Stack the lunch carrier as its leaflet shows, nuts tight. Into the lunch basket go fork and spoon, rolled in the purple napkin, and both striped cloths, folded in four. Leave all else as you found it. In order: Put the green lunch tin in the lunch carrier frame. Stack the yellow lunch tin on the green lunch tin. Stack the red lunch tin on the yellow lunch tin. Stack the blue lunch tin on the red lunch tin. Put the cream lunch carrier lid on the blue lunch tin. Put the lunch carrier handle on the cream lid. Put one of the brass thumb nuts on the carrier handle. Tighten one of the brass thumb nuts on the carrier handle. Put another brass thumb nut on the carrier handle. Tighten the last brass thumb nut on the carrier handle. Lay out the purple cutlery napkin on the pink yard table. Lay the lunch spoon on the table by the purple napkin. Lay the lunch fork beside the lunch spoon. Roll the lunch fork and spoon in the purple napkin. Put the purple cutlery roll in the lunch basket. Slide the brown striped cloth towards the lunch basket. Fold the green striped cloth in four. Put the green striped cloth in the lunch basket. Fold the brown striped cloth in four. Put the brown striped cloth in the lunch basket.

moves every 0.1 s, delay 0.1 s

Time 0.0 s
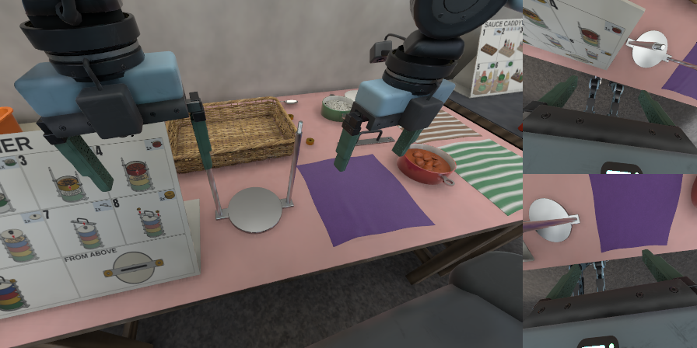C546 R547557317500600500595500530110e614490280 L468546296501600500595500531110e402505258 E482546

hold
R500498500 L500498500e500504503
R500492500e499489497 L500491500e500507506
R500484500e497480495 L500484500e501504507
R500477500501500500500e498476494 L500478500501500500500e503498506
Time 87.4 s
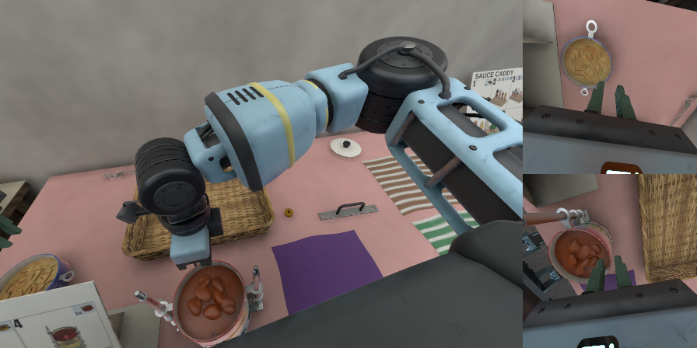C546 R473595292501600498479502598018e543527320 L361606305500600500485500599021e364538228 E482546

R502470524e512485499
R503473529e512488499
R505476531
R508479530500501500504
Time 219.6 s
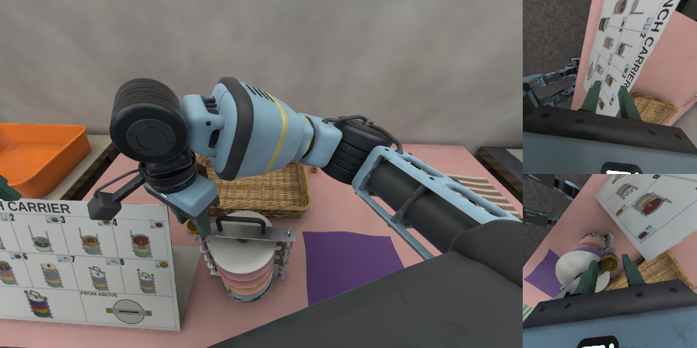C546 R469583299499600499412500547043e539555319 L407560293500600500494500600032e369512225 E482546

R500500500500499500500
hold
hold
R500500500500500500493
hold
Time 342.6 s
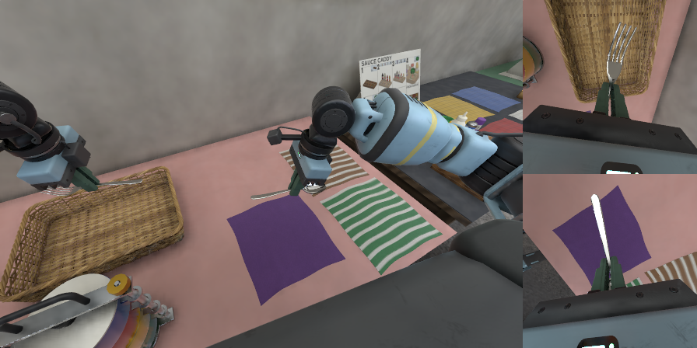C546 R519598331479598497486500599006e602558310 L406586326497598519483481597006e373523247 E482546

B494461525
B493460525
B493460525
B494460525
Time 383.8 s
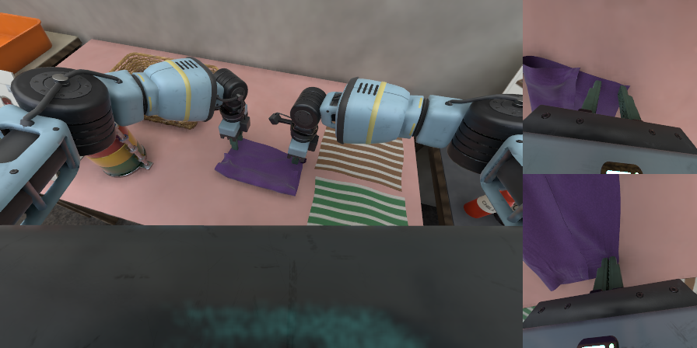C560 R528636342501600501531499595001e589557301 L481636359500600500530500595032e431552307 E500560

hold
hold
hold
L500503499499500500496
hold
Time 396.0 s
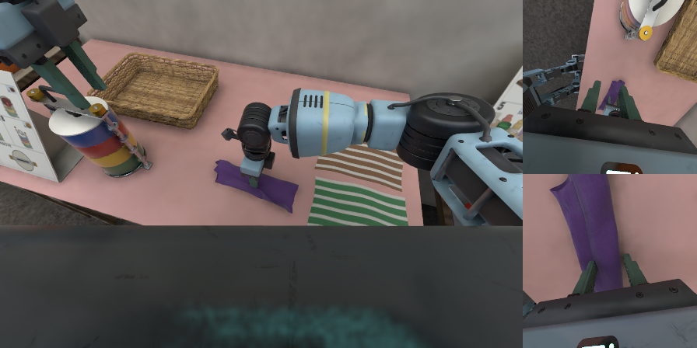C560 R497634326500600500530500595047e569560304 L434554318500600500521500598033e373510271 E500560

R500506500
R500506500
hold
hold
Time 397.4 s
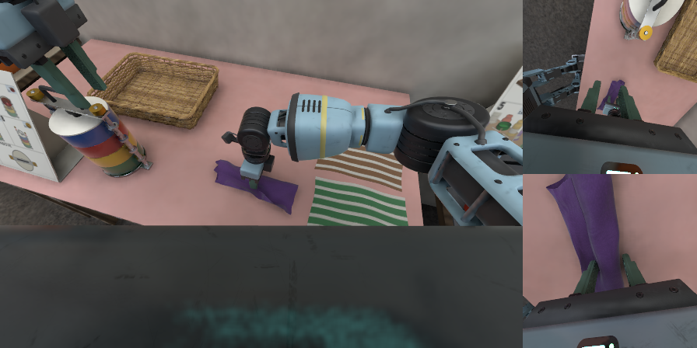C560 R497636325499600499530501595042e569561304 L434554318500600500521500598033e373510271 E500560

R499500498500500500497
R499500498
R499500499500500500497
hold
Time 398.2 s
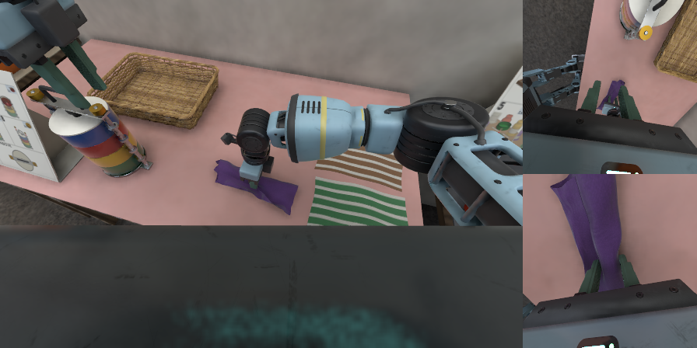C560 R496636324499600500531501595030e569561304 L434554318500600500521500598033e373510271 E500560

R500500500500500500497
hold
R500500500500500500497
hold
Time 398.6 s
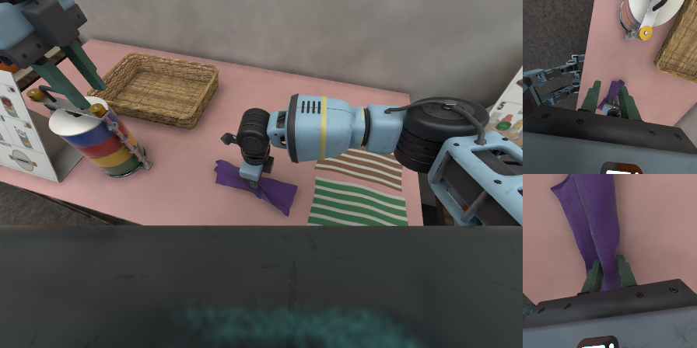C560 R496636324499600499531501595025e569561304 L434554318500600500521500598033e373510271 E500560

R500501500500500500497
hold
R500501500500500500497
hold
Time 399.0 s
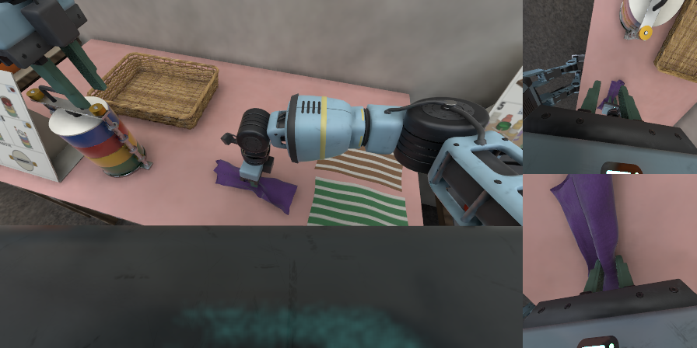C560 R496636324499600499531501595019e569561304 L434554318500600500521500598033e373510271 E500560

R500500500500500500497
hold
R500500500500500500497
hold
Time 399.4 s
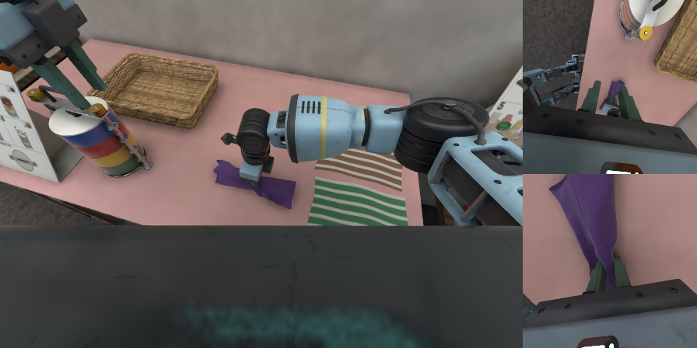C560 R496636324499600499531501595014e569561304 L434554318500600500521500598033e373510271 E500560

R500500500501500500497
hold
R500500500500500500497
hold
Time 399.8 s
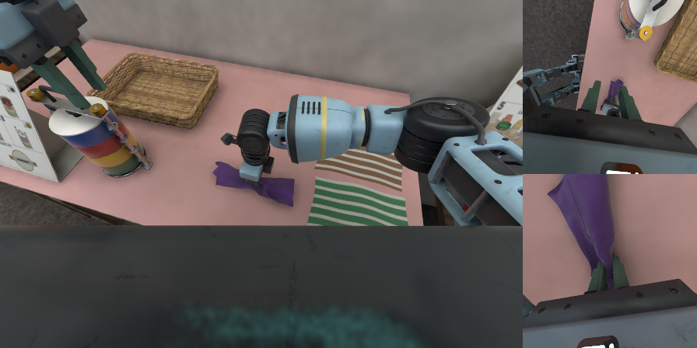C560 R496636324499600500531500595012e569561304 L434554318500600500521500598033e373510271 E500560

hold
hold
hold
hold
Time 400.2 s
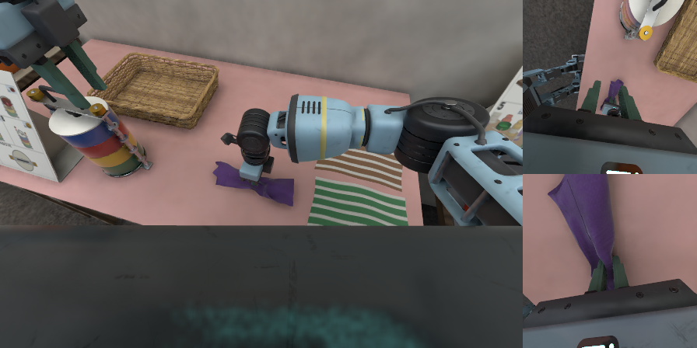C560 R496636324499600500531500595012e569561304 L434554318500600500521500598033e373510271 E500560

hold
hold
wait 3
R500498500500500500497
R500494500500500500505
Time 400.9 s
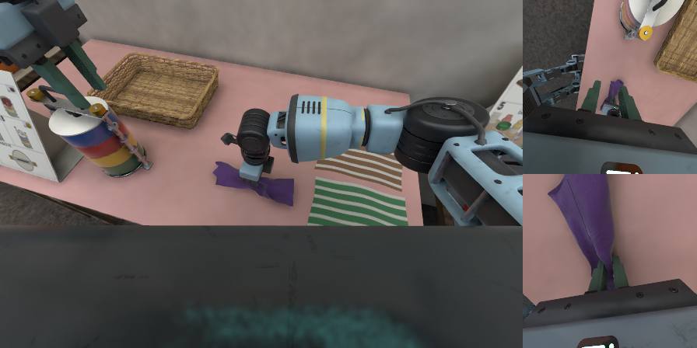C560 R496636324499600500531500595012e569561304 L434554318500600500521500598033e373510271 E500560

R500490501
R501488501500500499505
R501486501
R500484501500500500505
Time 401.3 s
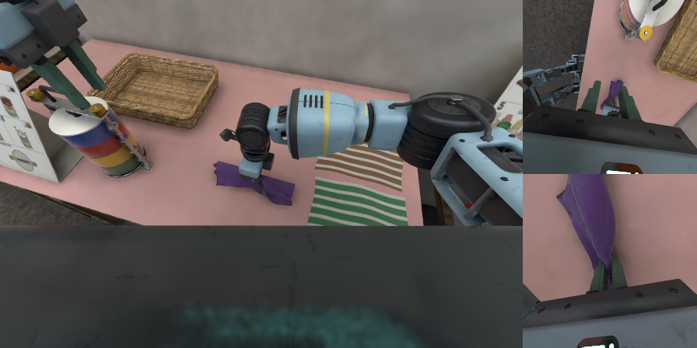C560 R497631324500600500531500595009e569559304 L434554318500600500521500598033e373510271 E500560

R500484501
R500484501
R500484501
R501485501
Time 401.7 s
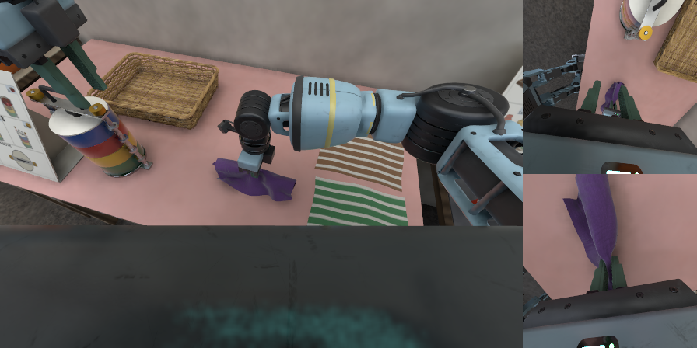C560 R496624325500600500531500595009e570556305 L434554318500600500521500598033e373510271 E500560

R500485500
R500484500
R500484501e501488502
R500485501
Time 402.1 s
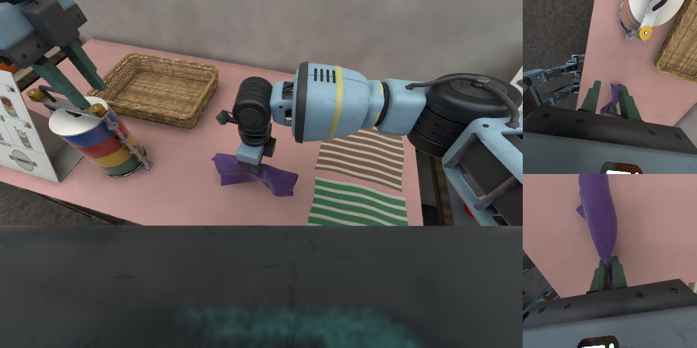C560 R497618325500600500531500595009e571553306 L434554318500600500521500598033e373510271 E500560

R500487501
R500489500
R500491500
R500493500
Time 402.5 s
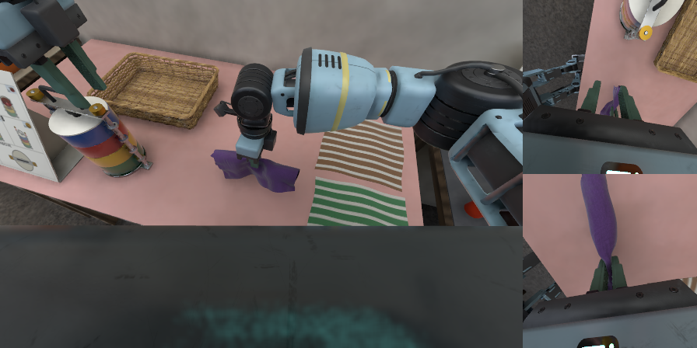C560 R497612325500600500531500595009e571549306 L434553318500600500521500598033e373510271 E500560

hold
hold
hold
hold
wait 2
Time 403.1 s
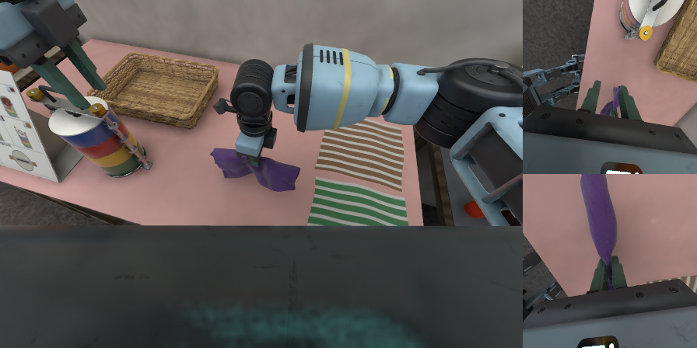C560 R497611325500600500531500595009e571548306 L434553318500600500521500598033e373510271 E500560

hold
R503498505
R505495510500501500500
R508492514500502500500
R510491517500503500500
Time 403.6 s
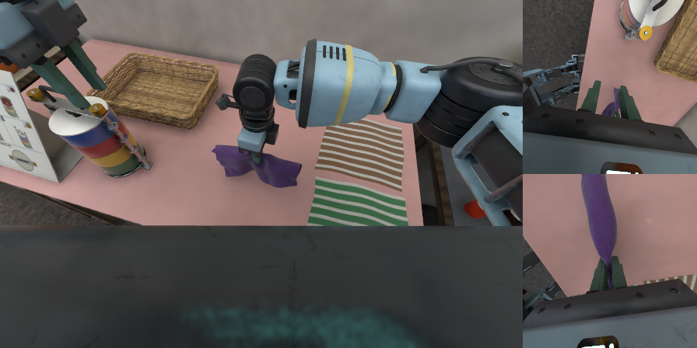C560 R498610328500600500532500595009e572548306 L434553318500600500521500598033e373510271 E500560

R512490521500503500500
R512490522501503500500
R512489522501503500500
R512489522500503500500
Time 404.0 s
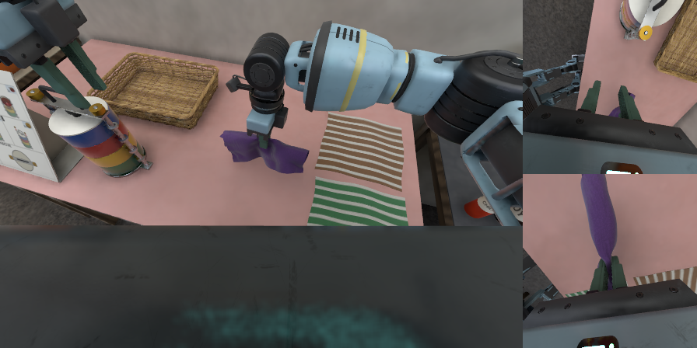C560 R503605337500600500536500593009e574546306 L434553318500600500521500598033e373510271 E500560

R513489523500503500500
R513489523500503500500e501491500
R513489523500503500500e500490501
R512489522501503500500
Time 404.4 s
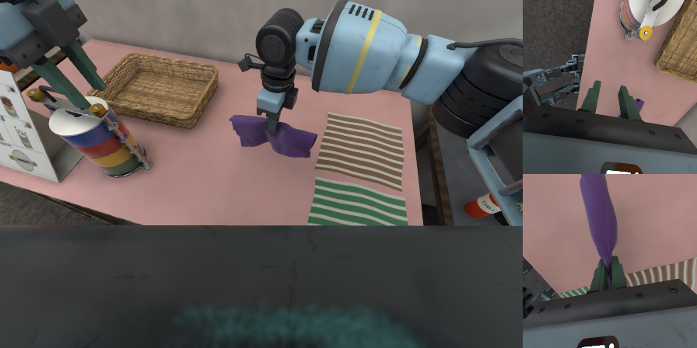C560 R509600347500600500540500592009e575543306 L434554318500600500521500598033e373510271 E500560

R512490521500503499500
R512488523501503500500
R511491520501503500500
R509493516500503500500
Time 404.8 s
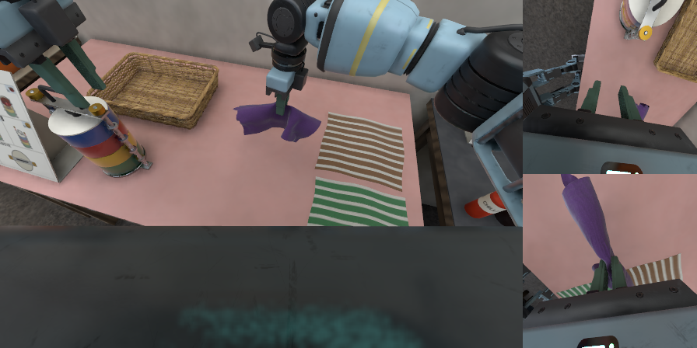C560 R515596356500600500544500590008e574540307 L434553318500600500521500598033e373510271 E500560

R506494512
R504495509
hold
R501499501
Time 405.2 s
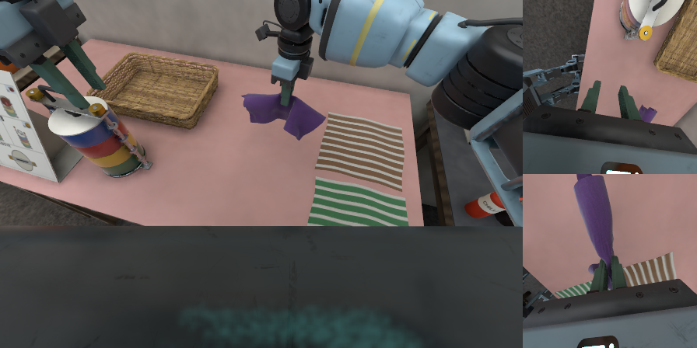C560 R517593361500600500546500589008e573539307 L434553318500600500521500598033e373510271 E500560

hold
R500500500500501500500
R500500500
hold
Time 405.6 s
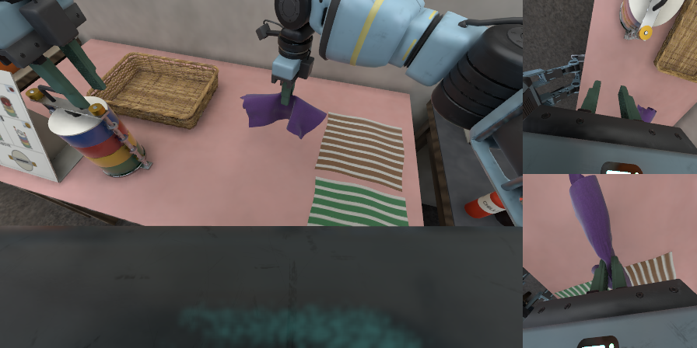C560 R517593361500600500547500588008e573539307 L434553318500600500521500598033e373510271 E500560

hold
hold
B503503501
B506508503
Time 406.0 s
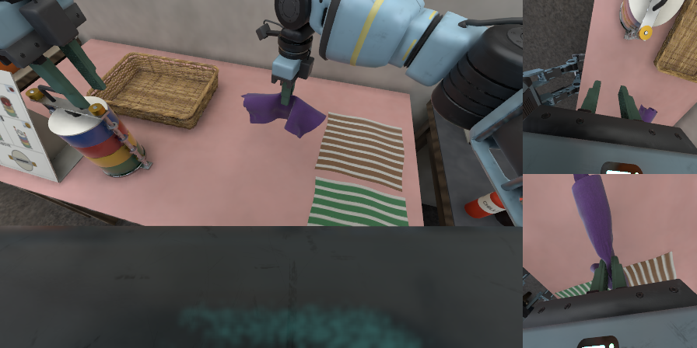C560 R517593361500600500547500588008e573539307 L434553318500600500521500598033e373510271 E500560

B509512505
B513516507
B516520508
B519523509
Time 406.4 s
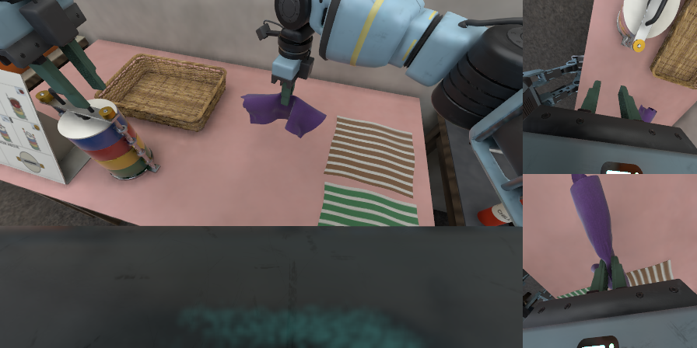C560 R517593361500600500547500588008e574539306 L434553318500600500521500598033e374510270 E500560

B521526511
B524530512
B526533513
B527534514
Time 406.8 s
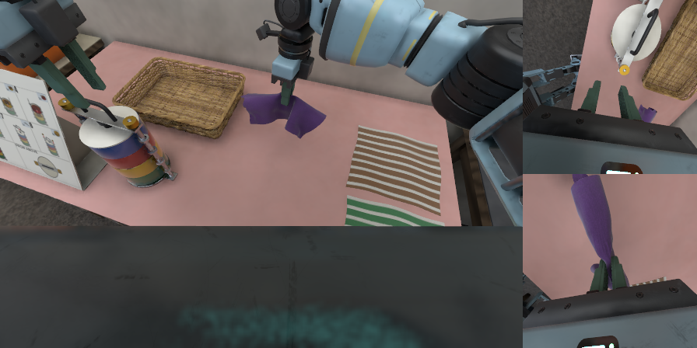C560 R517593361500600500547500588008e574539305 L433553318500600500521500598033e375510270 E500560

B528535515
B529537515
B530538515
B530538515
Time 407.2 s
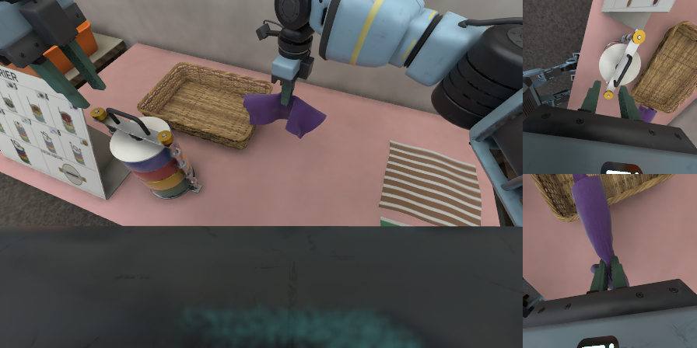C560 R517593361500600500547500588008e575539305 L433553318500600500521500598033e375510270 E500560

B529537515
B528536515
B528535515
B527533514
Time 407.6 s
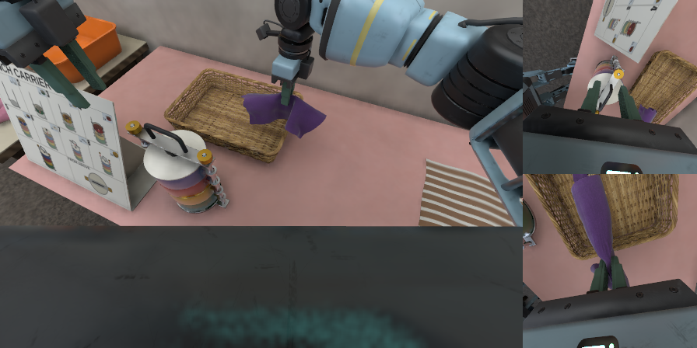C560 R517593361500600500547500588008e575539305 L434553318500600500521500598033e375510270 E500560

B525531513
B522528511
B520525510
B517521509
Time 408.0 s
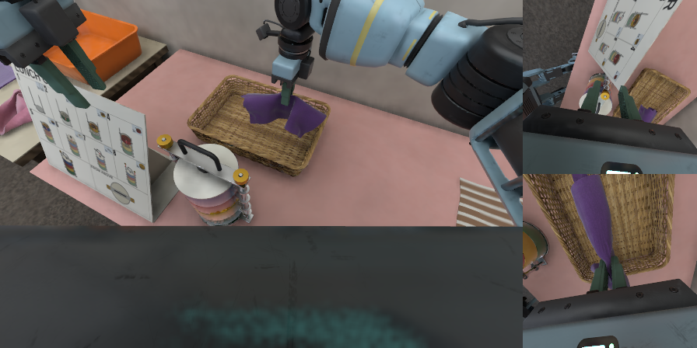C560 R517593361500600500547500588008e574539305 L434553318500600500521500598033e375510270 E500560

B514518507
B511514505
B508510504
B504505503
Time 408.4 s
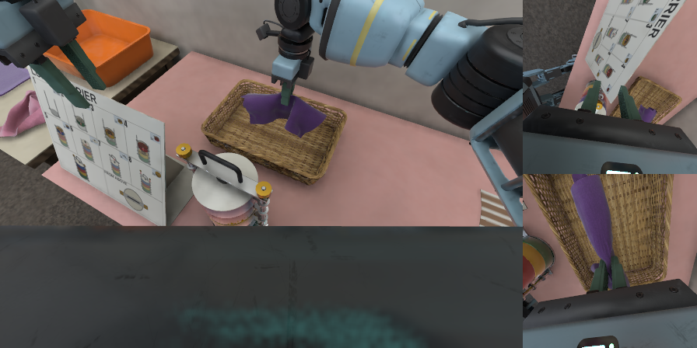C560 R517593361500600500547500588008e574539306 L434553318500600500521500598033e374510270 E500560

hold
hold
hold
hold
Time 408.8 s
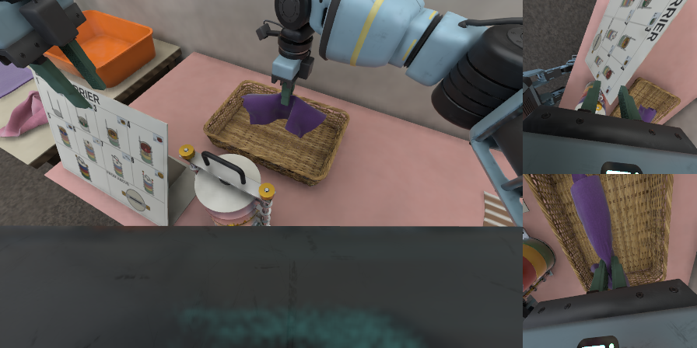C560 R517593361500600500547500588008e572539307 L434553318500600500521500598033e373510271 E500560

hold
hold
hold
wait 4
R501502502502500499500
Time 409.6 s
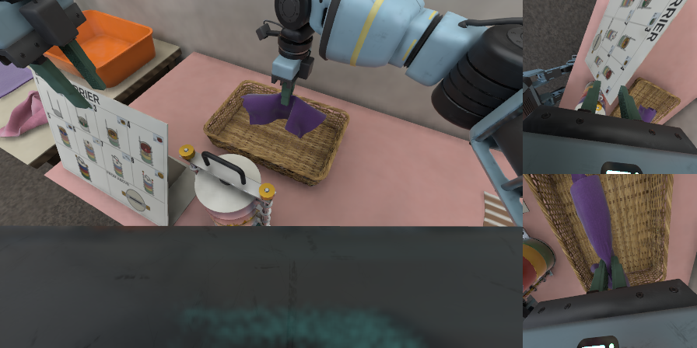C560 R517593361500600500547500588008e573539307 L434553318500600500521500598033e373510271 E500560

R501504505504500498500
R502507508506500497500
R502509510507500496500
R503511512508500496500
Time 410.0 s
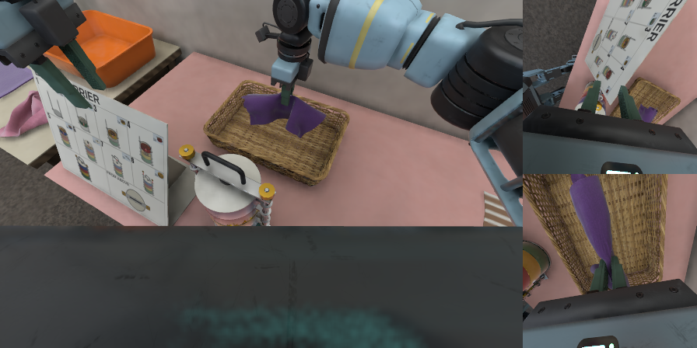C560 R518595363502600505547494588008e572539307 L434553318500600500521500598033e373510271 E500560

R504511513509500496500
R503511513509500495500
R503511512509500495500
R503511511509500495500
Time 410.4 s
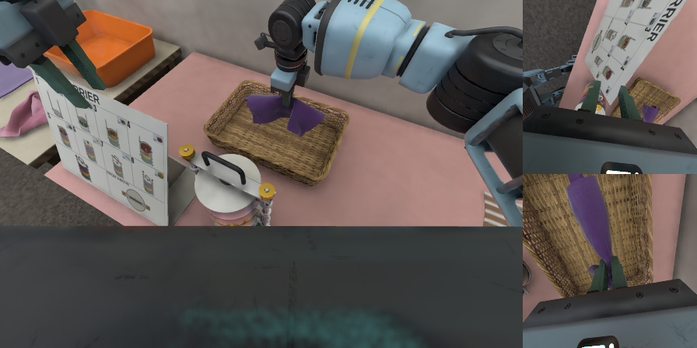C560 R519600369509598518546480587008e571541307 L434553318500600500521500598033e373510271 E500560

R504512511509500496500
R505512510509500496500
R506513509508500496500
R505513509508500496500
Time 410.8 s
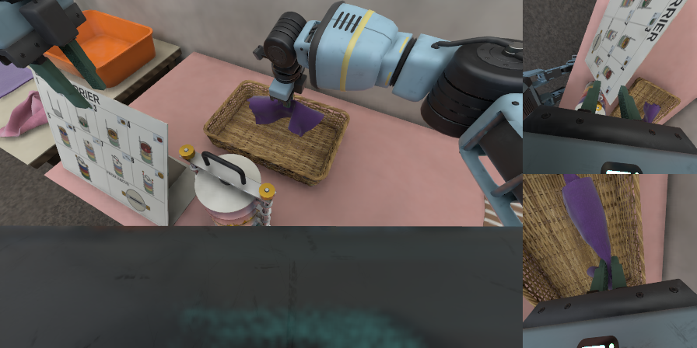C560 R521605373516594531544465583008e571543307 L434553318500600500521500598033e373510271 E500560

R504513508508500496500
R503513506507500496500
R502514503504500498505e496504500
R500514501503500499500
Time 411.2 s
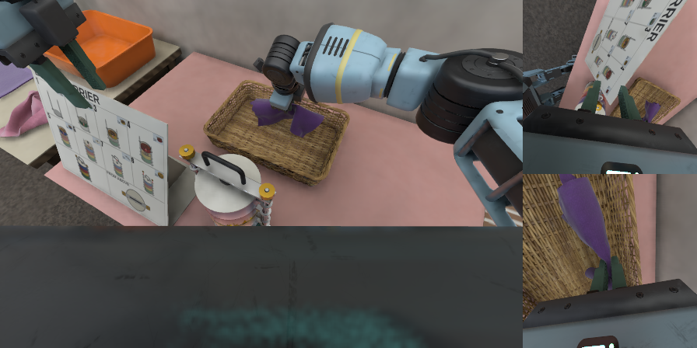C560 R523611377522588541541453578008e570546307 L434553318500600500521500598033e373510271 E500560

R499514499502500499500
R498514495
R496510493
R495508489499500501500
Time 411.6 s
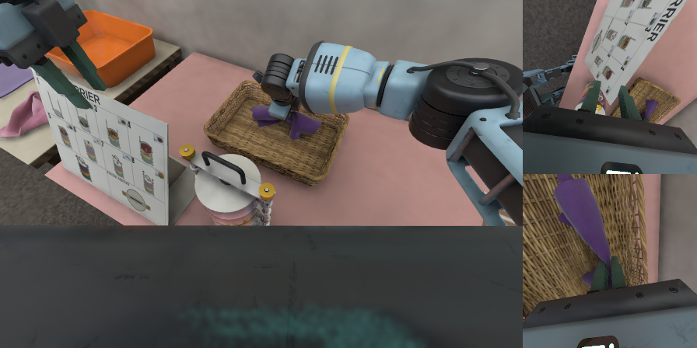C560 R523618377523587544540451577008e569549307 L434554318500600500521500598033e373510271 E500560

R493508487497500501500
R493506487496500502500
R492505486495500503500
R493505485494500503500
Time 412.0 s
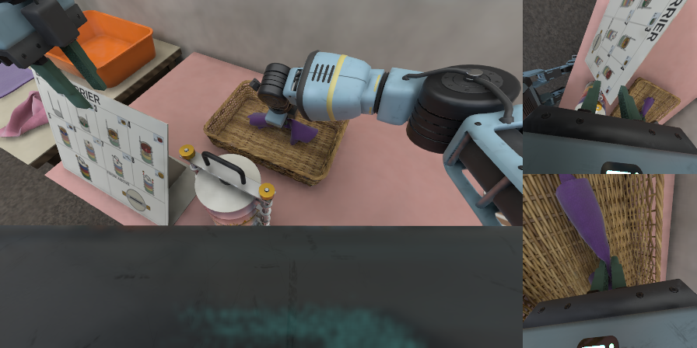C560 R520621371521589541541454579008e569551306 L434554318500600500521500598033e373510271 E500560

R492505484494500503500
R492505484493500503500
R492504485492500504500
R492504485492500504500
